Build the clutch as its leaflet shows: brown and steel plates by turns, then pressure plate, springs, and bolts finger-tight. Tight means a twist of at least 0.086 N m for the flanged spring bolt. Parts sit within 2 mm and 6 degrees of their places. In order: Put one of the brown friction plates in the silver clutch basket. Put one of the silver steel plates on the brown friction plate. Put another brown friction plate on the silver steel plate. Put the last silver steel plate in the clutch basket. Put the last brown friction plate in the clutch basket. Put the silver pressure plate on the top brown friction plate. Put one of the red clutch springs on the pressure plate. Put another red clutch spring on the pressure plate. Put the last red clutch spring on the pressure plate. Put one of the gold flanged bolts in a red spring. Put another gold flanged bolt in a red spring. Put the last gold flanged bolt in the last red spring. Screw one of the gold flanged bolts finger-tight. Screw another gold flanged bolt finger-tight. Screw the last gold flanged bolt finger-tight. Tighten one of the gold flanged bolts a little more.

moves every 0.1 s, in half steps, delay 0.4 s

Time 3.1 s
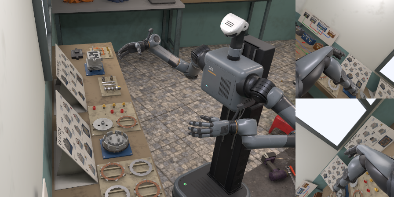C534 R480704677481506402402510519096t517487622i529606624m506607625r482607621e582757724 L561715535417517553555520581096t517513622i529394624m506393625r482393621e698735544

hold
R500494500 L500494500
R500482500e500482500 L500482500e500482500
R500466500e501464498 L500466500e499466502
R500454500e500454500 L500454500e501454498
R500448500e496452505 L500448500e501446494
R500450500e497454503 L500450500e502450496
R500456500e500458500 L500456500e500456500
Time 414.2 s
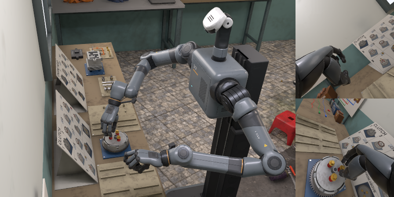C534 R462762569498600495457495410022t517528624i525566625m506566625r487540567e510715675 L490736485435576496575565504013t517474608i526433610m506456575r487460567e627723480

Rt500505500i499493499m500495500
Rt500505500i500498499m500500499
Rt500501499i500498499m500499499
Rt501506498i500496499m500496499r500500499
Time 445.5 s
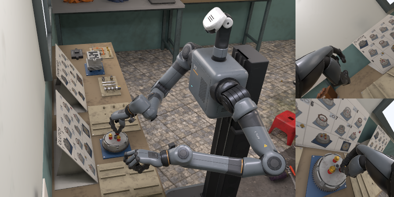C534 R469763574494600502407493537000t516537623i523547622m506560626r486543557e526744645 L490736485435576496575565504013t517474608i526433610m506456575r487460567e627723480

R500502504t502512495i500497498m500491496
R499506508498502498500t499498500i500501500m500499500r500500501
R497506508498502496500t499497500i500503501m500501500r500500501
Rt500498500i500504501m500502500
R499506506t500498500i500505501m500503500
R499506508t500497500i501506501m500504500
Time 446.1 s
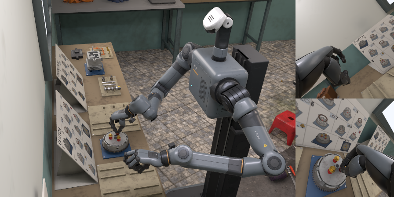C534 R469763574493600503407493537000t516537623i523547622m506560626r486543557e526744645 L490736485435576496575565504013t517474608i526433610m506456575r487460567e627723480

Rt501492500i502519503m500509499r500499503
Rt501494500i502524503m500506499r500498506
Rt501496500i502526504m500502499r500498507
Rt501499500i501511501
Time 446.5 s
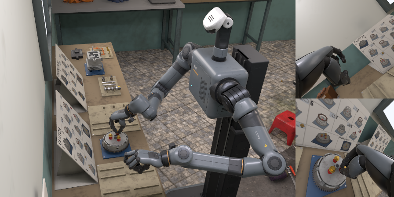C534 R469763574495600502407495537004t515534623i524547621m506562626r486543558e526744645 L490737485435576496575565504013t517474608i526433610m506456575r487460567e627723480

Ri500499500m500498499r500499503
R500498496i499494500
R500496496m500499500r500500501
R500494500r500500501
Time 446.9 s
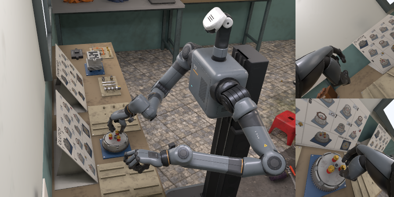C534 R469764575495600502407495538026t516527623i526571624m506568625r487541564e526745645 L489736485435576496575565504013t517474608i526433610m506456575r487460567e627723480

R500492502
R500490500
hold
R500498500
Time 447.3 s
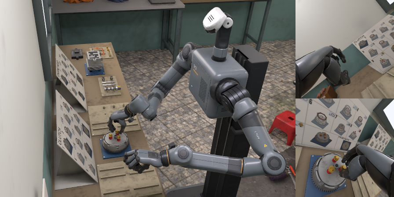C534 R469763575495600502407495538024t516527623i525567624m506567624r487540566e526745645 L490736485435576496575565504013t517474608i526433610m506456575r487460567e627723480

hold
hold
hold
R502500500500498500500
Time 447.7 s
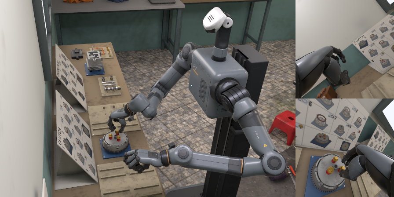C534 R469762575495600502407495537023t516527623i525566624m506566625r487540567e526744645 L490736485435576496576565504013t517474608i526433610m506456575r487460567e627723480

R502496500500484500500
R502494500500466500500
R502496502500442500500
R502498504500422500500e497476590
R504498504498412502500
R504498502498408502500
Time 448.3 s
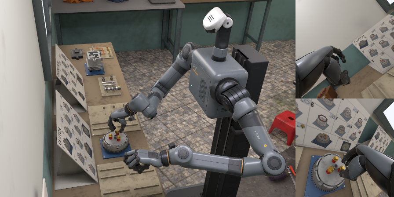C534 R469761575495600502406495533023t516527623i525566624m506566625r487540567e526744646 L490737485435576496576565504013t517474608i526433610m506456575r487460567e627723480

R504498502498408500500
R502498502498412500500
R500498502498422500500
R498498502498438500500
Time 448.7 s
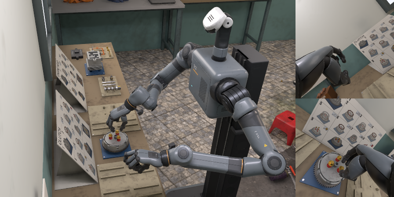C534 R469761575495600500401495488023t516527623i525566624m506566625r487540567e525739663 L490736485435576496575565504013t517474608i526433610m506456575r487460567e627723480

R498498500498464500500
R500498500
hold
hold
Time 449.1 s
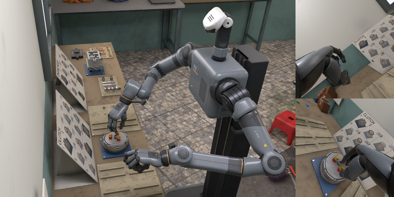C534 R470761576496600497435495424023t516527623i525566624m506566625r487540567e523729678 L490736485435576496575565504013t517474608i526433610m506456575r487460567e627723480

R500506500500510500500t500501500m500499500
R498512500500518500500t501503500i500499500m500498500
R500514500500522500500t500501500m500499500
R500512500500522500500t501504499i500498500m500497499r500500499
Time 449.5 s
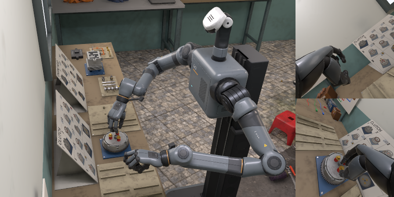C534 R470761576497600496448495415023t516527623i525566624m506566625r487540567e521725680 L490736485435576496575565504013t517474608i526433610m506456575r487460567e627723480

R500506500500514500500t501513497i499494499m500493498r500500497
Rt500503500i500496500m500495500r500501500
Rt499500501i500497500m500497501r500500501
Rt499493502i500497501m500502501
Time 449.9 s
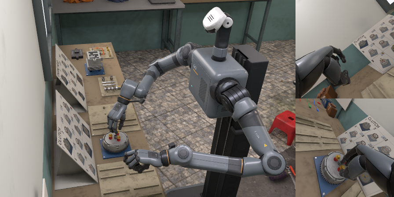C534 R469762576497600496441495420021t517528623i525566624m506565625r487540567e523728678 L490736485435576496576565504013t517474608i526433610m506456575r487460567e627723480

Rt500495501i500496500
Ri500495500
Rt500502500i500498500m500499500
Rt501510498i500497499m500495499r500500499
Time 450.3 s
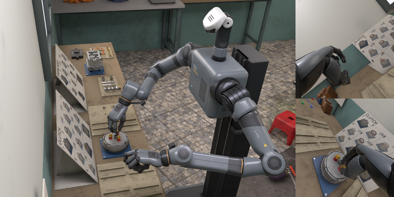C534 R469763576497600496434495425010t517534622i525561624m506560624r487540565e524730678 L490736485435576496575565504013t517474608i526433610m506456575r487460567e627723480

Rt501511497i500496498m500495498r500500498
Rt501510497i500495498m500495498r500500497
Rm500495498r500500497
R500500500500504500500t500508498i500495498r500500497
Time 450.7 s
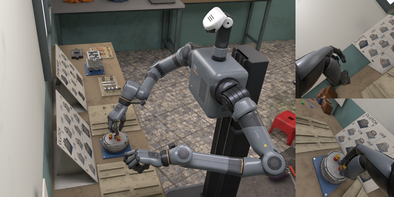C534 R469763576496600496434495425014t517529624i524557625m506562625r487540566e524730678 L490736485435576496575565504013t517474608i526433610m506456575r487460567e627723480

R500500500500524500500i500494498m500494497
R500502498500546500500t501510497r500501498e510528475
R500502498500554500500t502511497i499494498m500493497r500501498
R498502500500556500500t503512496i499494498r500501498
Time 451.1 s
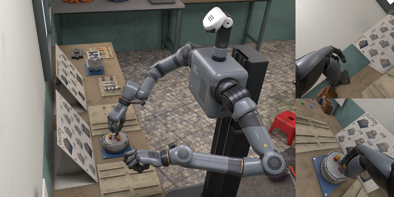C534 R469764576497600496434495425006t517536622i524556624m506559624r487540563e524730677 L490736485435576496575565504013t517474608i526433610m506456575r487460567e627723480

R498502500500558498500t503513496i499493498m500492497r500501498
R498502500502558498500t504514495m500491496
R496502500502556500500t504516494i499492497
R496504502502552500500t505518494m500490496
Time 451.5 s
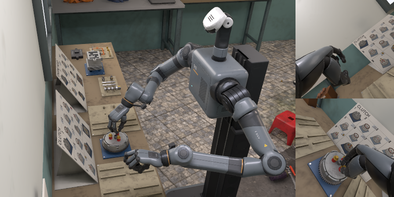C534 R470764575495600497416494446005t516536622i524555624m506559624r487541561e526735673 L490736485435576496575565504013t517474608i526433610m506456575r487460567e627723480

R498502504500534500500i499492497
Rt506520493m500489496
Rt506521492i499491496m500489495
Rt505522492i499490496m500487495r500500499
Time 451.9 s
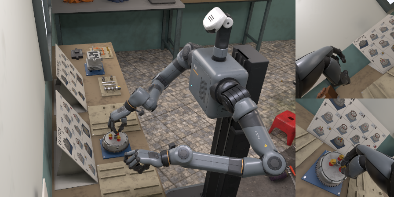C534 R470763575495600499401495487005t513535623i524554624m506559624r487542559e527742661 L490737485435576496575565504013t517474608i526433610m506456575r487460567e627723480

R500500502500500500500t503522491i499489495m500487494
hold
Rt503524490i499488495m500485494r500501499
hold
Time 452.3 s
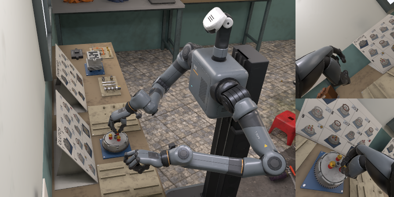C534 R469763574494600500400494502004t516536623i524554624m506560624r487542559e528744656 L490737485435576496575565504013t517474608i526433610m506456575r487460567e627723480

R500500502500500500500t502525489m500485493
hold
R500500502
hold
Rt502523490m500486493r500500499 L500500502
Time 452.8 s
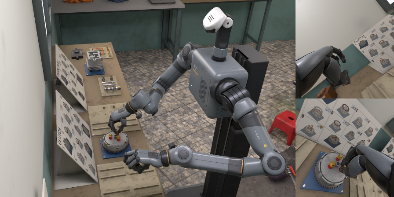C534 R469763574494600500400494503003t516537623i524553624m506560625r486543557e528744656 L490737485435576496575565504013t517474608i526433610m506456575r487460567e627723480

Rt500512496i500494498m500493497
R497502506500498498500t500499500i500501500m500499500r500500501
R497502506500498496500m500501500r500500501
Rt500499500i500502500m500502500
Rt500499500i500503500m500503500
Rt500497500i500504500m500504500
Rt500492500i501512500m500506500r500499504
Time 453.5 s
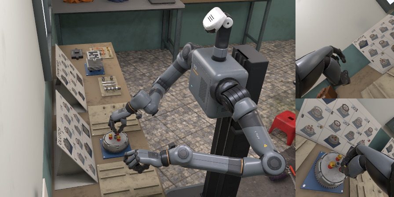C534 R470763574494600500400494503004t516536623i524554624m506560625r486543557e528744656 L490737485435576496575565504013t517474608i526433610m506456575r487460567e627723480

Rt500491500i501512500m500504500r500499505
Ri501507500m500502500r500499505
Rt500499500i500501500r500499505
Rr500499504
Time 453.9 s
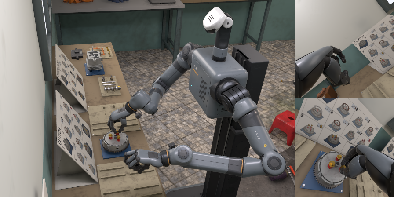C534 R469763575495600500400495503010t517533623i524557624m506563625r486543557e528744656 L490737485435576496575565504013t517474608i526433610m506456575r487460567e627723480

R500498500r500499503
R500496500
R500494500
R500492500
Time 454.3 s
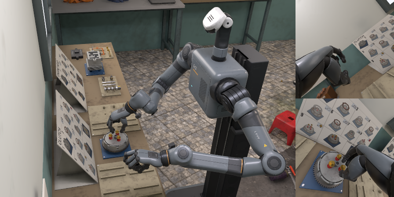C534 R469764575495600500400495502025t517525623i525567624m506567625r487541564e528744656 L489737485435576496576565504013t517474608i526433610m506456575r487460567e627723480

R500490500
R500492500
hold
hold
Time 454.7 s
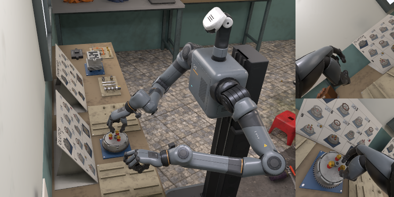C534 R469763575495600500400495502023t517527623i525566624m506567625r487540566e528744656 L489737485435576496576565504013t517474608i526433610m506456575r487460567e627723480

hold
R500494502
R500486504500498502500
R497472516500498504500
